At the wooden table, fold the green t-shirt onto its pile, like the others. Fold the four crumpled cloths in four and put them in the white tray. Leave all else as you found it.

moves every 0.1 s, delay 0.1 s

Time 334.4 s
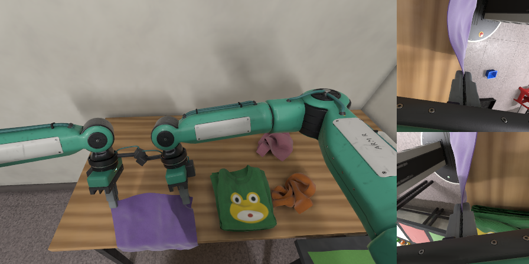C546 R492634312519590461497540591002e573571334 L440634309502591460503460409002e358568291 E497546

R500507525504500501500 L500506525505500501500
R500506525505500500500 L500506525505500501500
R499505525506500500500 L500506525505500500500
R499505525506500501500 L499505525505500500500e505498507
R499504525505500501500 L499504525506500500500
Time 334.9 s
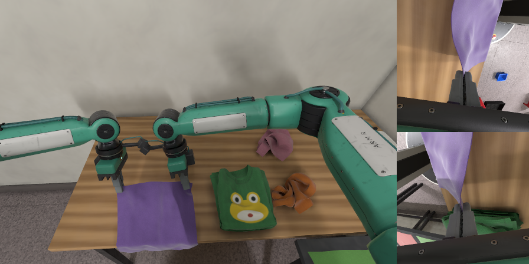C546 R491638325519593468497533594002e572571334 L440638323502594467503467406002e361568294 E497546

R500504524505500500500 L500503525506500501500
R500503523505500500500 L500503523505500501500
R500502523506500500500 L499502523505500500500
R500502523505500501500e495495501 L499501523505500500500
R500501523505500501500 L500501523505500500500
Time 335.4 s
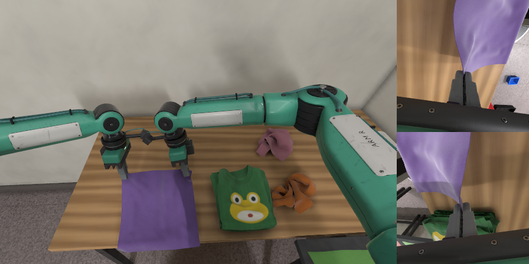C546 R491640338519595476497525597002e570570335 L439640336502597475503475403002e364569298 E497546

R500500524505500500500 L500501523505500501500
R500500524505500500500 L500500523505500501500
R499501523505500500500 L499500523505500500500
R499500522505500501500 L499500523505500500500
R500500519505500501500 L500500520505500500500e507499507
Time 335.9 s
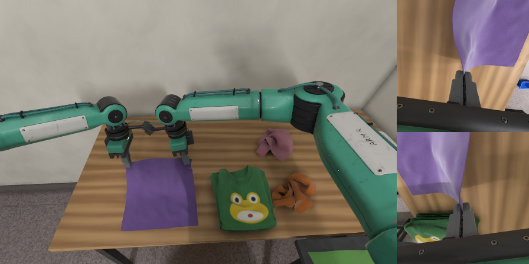C546 R490641351518597484497517598002e568568335 L438641348501599483504483402002e367569301 E497546

R501500516505500501500 L501499516505500501500e505496506
R501500511505500500500 L500499511505500501500
R500499507504500500500 L500499507505500500500
R500498503
R501499500501500500500
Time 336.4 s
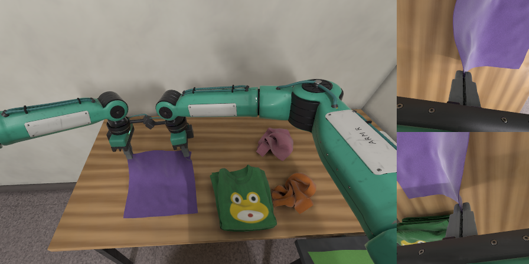C546 R490640358518598491497510599002e567567335 L438641355501600491504491400002e368568302 E497546

hold
hold
R501499496502500500500 L501499496502500501500
R501499492504500500500 L501498492504500501500
R502498487505499501500e506494500 L501497486505500500500
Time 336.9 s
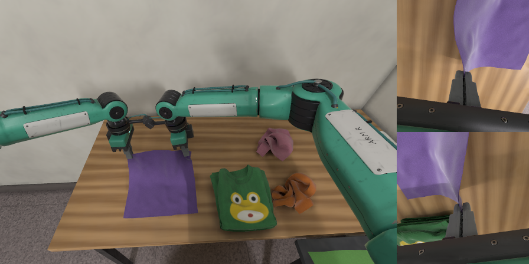C546 R490641357518598493497508600002e568567335 L438641354500600493504493400002e367567300 E497546

R503497482505500501500 L502497482505500500500
R503497479505500500500 L501498478505500500500
R503498477505500500500 L502498477505500500500
R503498478505500500500 L501497477505500500500
R503498479505500500500 L502498478505500501500
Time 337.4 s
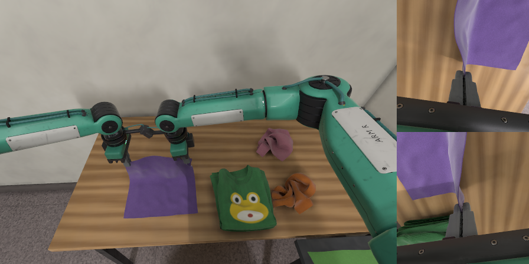C546 R491640348518598503496498600002e571565335 L439641345501600502504502400002e361567294 E497546

R503500481505500500500 L501500480505500501500
R503502481506500501500 L502502481506500500500
R503504482507500501500 L501504481507500500500
R502506482507500500500 L502507481507500501500
R502509482507500500500e495502500 L501509481507500501500
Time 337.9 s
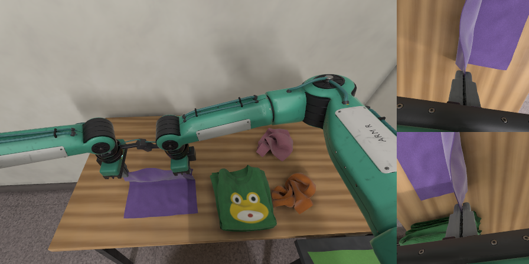C546 R492641338517598513496487599002e572565335 L439642335500599513504513401002e356569288 E497546

R502511482507500501500e494503500 L502510482507500500500
R502512482507500501500 L502511482507500500500
R503512483507500500500 L501513483507500501500
R503512484508500500500 L501512484508500501500
R502512484508500500500 L502512484508500500500
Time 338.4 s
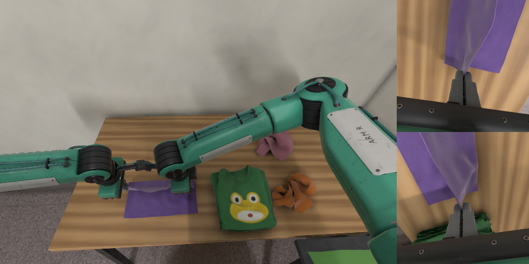C546 R493648330517595526497475597002e569567335 L439648326499597526504526403002e354574283 E497546

R502514484507500501500 L502514484507500500500
R502515485507500501500 L501516485507500501500
R502517485507500500500 L502518485507500501500e500512496
R502518485508500500500 L502518485507500501500
R502518486507500500500 L502518486508501500500
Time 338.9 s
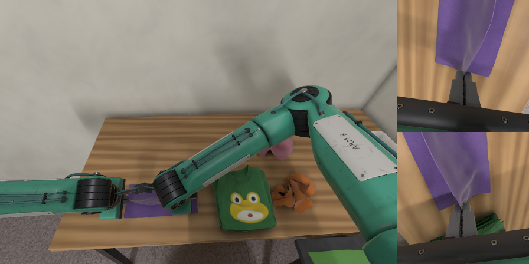C546 R493656322516591538497462592002e563574335 L439657319499593538504538408002e353580280 E497546

R502517487507499501500 L502516487508501500500
R502513490507499501500 L501513490507500500500
R501508493507500500500 L501509493507500501500
R501504497
R501501499502500500500e496499500
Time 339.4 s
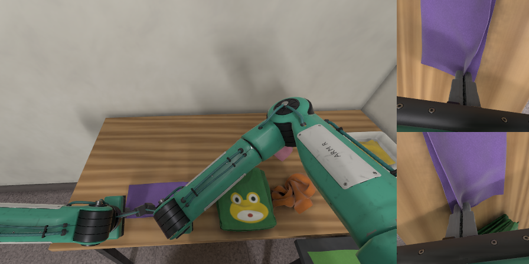C546 R493664317516586549496451587002e557580333 L439664314499587549503549413002e353587277 E497546

hold
hold
hold
R501499498500500500510 L501499499500500500510
R501499498500500500516 L501499498500500500516
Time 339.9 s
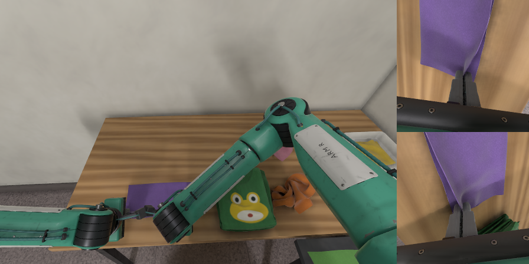C546 R493664317516585550496450587003e557579334 L439664314498587550503550413002e353587277 E497546

R501498497 L501498497
R502497497500500500503 L501497496500500500503
R502495495498500500500 L501495495498500500500
R502493493495500500504 L501493493495500500504
R503490491494500500500 L500490491494500500500
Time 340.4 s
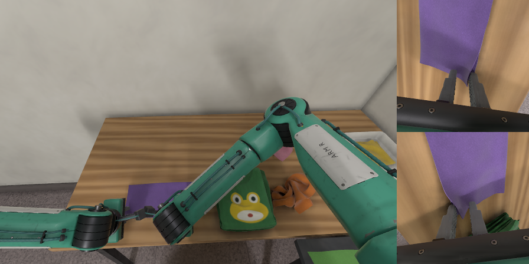C546 R494662316516586548496452588025e558579334 L440663312499588548503548412025e353586277 E497546

R504488490494500500503 L500487490494500500503
R503486492494501500500 L499486491494500500500
R503486494493502500500 L498485494493499499500
R502487497494508501500 L496484499493499499500
R502487500495514503500 L495483502494499500504
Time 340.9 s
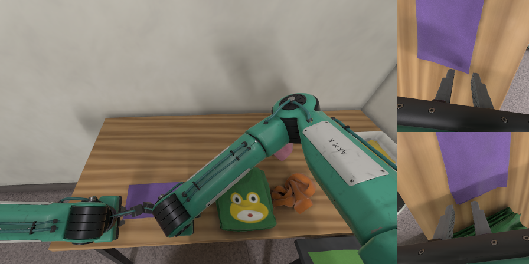C546 R495656312517591537498463593028e563576334 L438656309499593537504537407028e350580276 E497546

R501487503496518504500 L492481506494499500500e494482497
R501487505496519504504e512499500 L489479509493498499500e493478495
R501486506496519504500 L485477512493498499500
R501485507496519504500 L483476514494498500505
R501485508495519504500 L481475515494498500500
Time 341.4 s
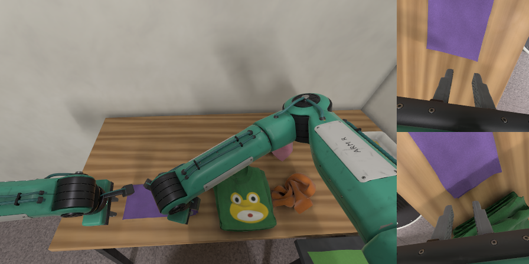C546 R495649314520595524531471591032e569576334 L432646313499597526507526404037e347570272 E497546

R501485509495519504500 L481475516493499499500
R501485510496519504500 L480475517493499499500
R501486510496518504503 L481476517494498500504
R501486510496518504500 L481478516494498500500
R501487510496519504500 L483480515494499500500
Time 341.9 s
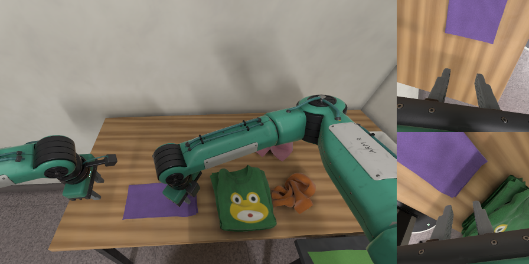C546 R495642320518598509562482577035e576577333 L422634322500599514510514401041e344563267 E497546

R500487509496519504500 L485483513494499499500
R500488509496519504503e511498499 L488485510493498499504
R500489508496519504500 L492489507493498500500
R501490508496519504500 L495493505494499500500
R502492507495519504500
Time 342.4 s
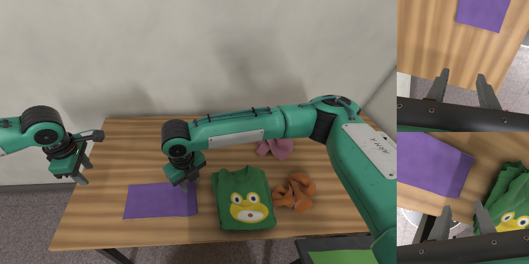C546 R495635325512599496585492552038e582577332 L415626328500600502512502401045e344560268 E497546

R501493505496518505500 L500498500499499500500
R501495503496518504500
R501497501496517504503
R501499501497511503500
R501499500499504501500
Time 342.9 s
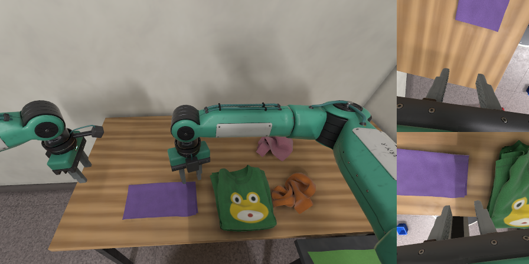C546 R495633327501599486597502522041e588580330 L415626328501600500513500401045e344560268 E497546

R500499499
hold
hold
hold
R499501499501501500500
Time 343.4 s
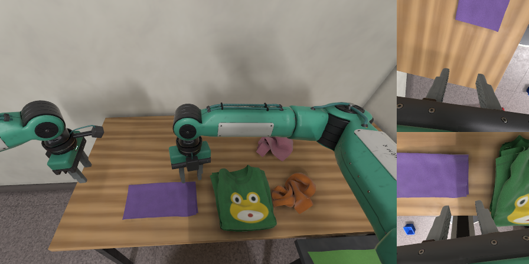C546 R495633327501599485598502521041e587580330 L415626328501600500513500401045e344560268 E497546

R495503499503503500500
R490507498503503500500
R487510498503503500500
R483513499503503500500
R480515499503503500500
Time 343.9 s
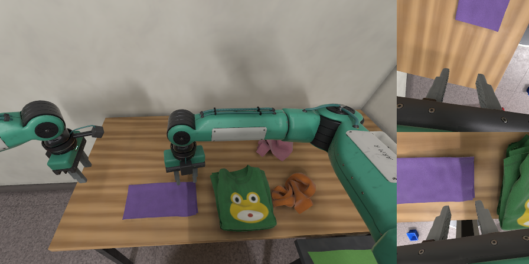C546 R489637327501600490599501516041e581582331 L415626328501600500513500401045e344560268 E497546

R477518498503503500500
R476519498503504500500e475508501
R476520498503503501500
R477520498503503501500
R480520498503503500500
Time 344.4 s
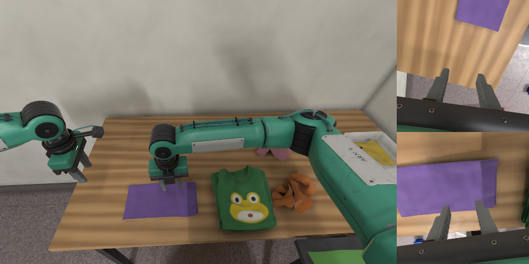C546 R476648327500600495599500510041e569588331 L415626328501600500513500401045e345560268 E497546

R482519499503503500500
R485518498503503500500
R489517498503503501500
R493515499
R496515499
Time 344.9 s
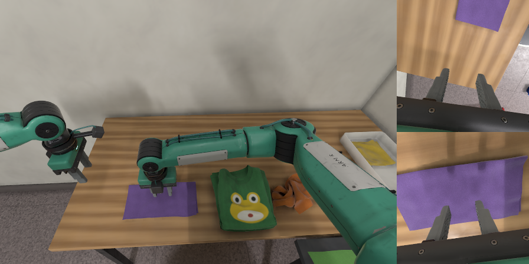C546 R469658327500600499600500505041e561593330 L415626328501600500513500401045e345560268 E497546

R497515499501500500500
R497514499
R498512499
R499510499e497503499
R500508499
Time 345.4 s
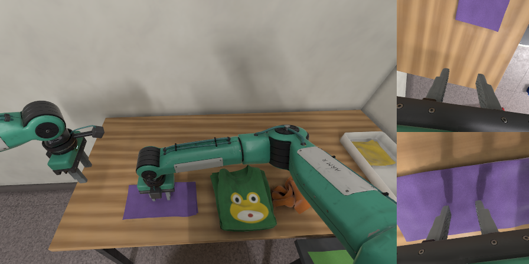C546 R467665327500600500600500505041e559596328 L415626328501600500513500401045e345560268 E497546

R501506499
R501504499
R501502500500500500497
hold
hold
